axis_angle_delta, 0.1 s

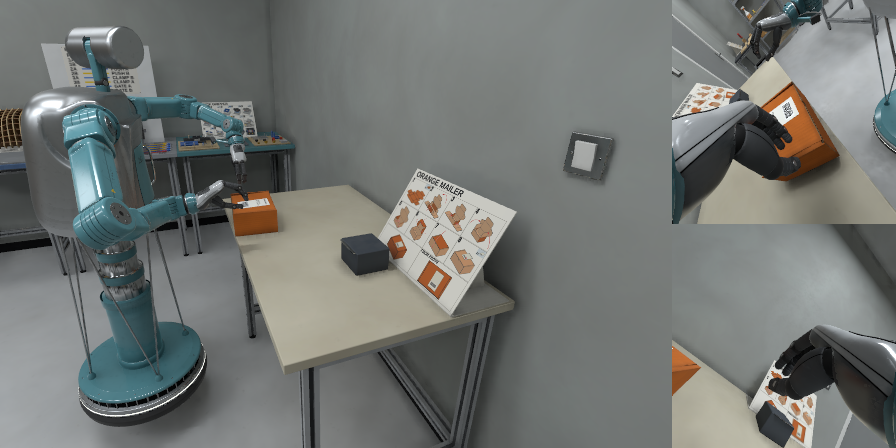R 433 -214 955, 86 4 -50, 50 2 86, 16, tips 15 31 125, 21 62 125, 4 62 126. L 460 137 928, 1 1 -100, -13 99 1, 24, tips 15 -27 124, 21 -66 125, 4 -66 125. Base. Camera 342 -1381 1366, 31 87 -40, 94 -33 1

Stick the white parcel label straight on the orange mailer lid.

right position: 0.0 0.0 0.0; gripper: 1.6; thumb: 0.0 0.0 0.0; index: 0.0 0.0 0.0; middle: 0.0 0.0 0.0
left position: 0.5 3.7 0.8; rotation: -0.84 0.54 -0.08 0.3; thumb: 0.0 0.0 0.0; index: 0.0 0.0 0.0; middle: 0.0 0.0 0.0
base: 0.0 0.0 0.0
